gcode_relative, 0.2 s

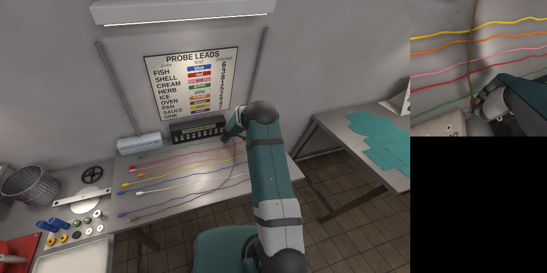R 727 6 895, 80 -41 -44, -13 60 -79, 0, tips 17 38 124, 16 60 126, 7 45 62. Base. Head 0 48. Camera 19 172 1661, 67 -1 -74, -1 -100 0

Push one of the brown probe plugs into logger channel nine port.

G91 G1 X4.6 Y2.2 Z0.3
